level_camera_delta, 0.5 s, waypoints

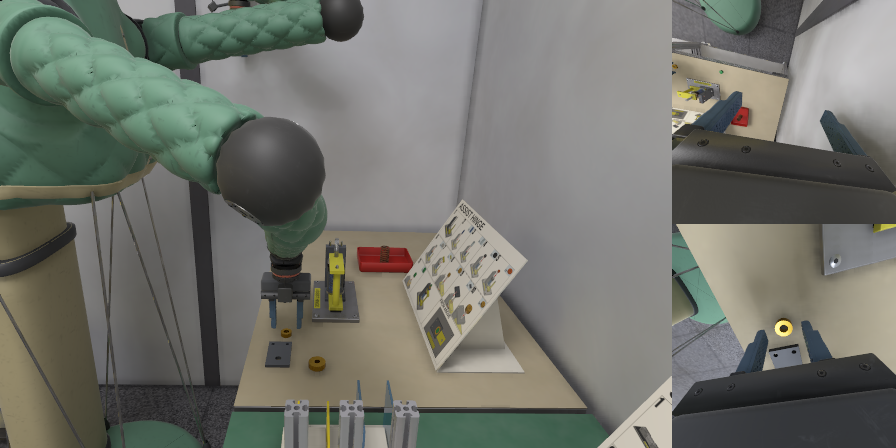R -98 568 906, 0 100 0, 100 0 3, 48. L -315 -39 1562, 0 100 0, -2 0 100, 110. Base. Camera 602, 1 33 94, 100 -3 0

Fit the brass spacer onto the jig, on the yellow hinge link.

R500519501500500500500 L500500500 B500500500
